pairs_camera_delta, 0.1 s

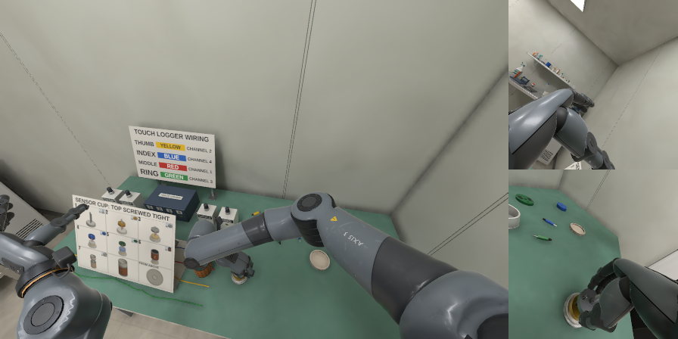R -52 361 674, 2 77 64, 94 20 -27, 41, tips 17 13 124, 26 70 125, 6 71 124, -14 42 56. L -433 78 382, -25 -60 76, 90 15 42, 96, tips 17 13 122, 29 -106 124, 6 -107 125, -18 -107 121. Base. Camera 776, 0 -76 -65

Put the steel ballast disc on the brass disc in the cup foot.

R: position x=+0 y=+13 z=+11 rotation rx=+0.1 ry=+0.0 rz=+0.0 grip=-15 thumb thumb_x=+2 thumb_y=+15 thumb_z=-2 index index_x=-1 index_y=-10 index_z=-2 middle middle_x=+0 middle_y=-5 middle_z=-1 ring ring_x=+0 ring_y=+0 ring_z=+0 | L: position x=+0 y=+0 z=+0 | base forward=+0 left=+0 turn_left=+0.0
